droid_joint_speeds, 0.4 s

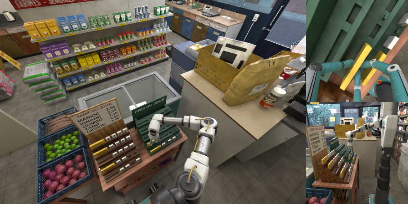R joints 72 66 -92 108 -105 72 44, 438 -278 100, 6 2 -100, -100 -1 -6, 9, tips 0 -13 199, 7 6 200, -8 6 200. Torso joints 463. Base. Camera 45 -50 1185, 56 -33 -76, -51 -86 0

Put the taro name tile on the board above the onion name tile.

[-0.04, -0.02, -0.01, -0.03, -0.03, -0.04, 0.00, 1.00, 0.000, 0.000, 0.000, 0.000, 0.000, 0.000, 0.000, 0.000, 0.000, 0.000, 0.000, 0.000, 0.000]
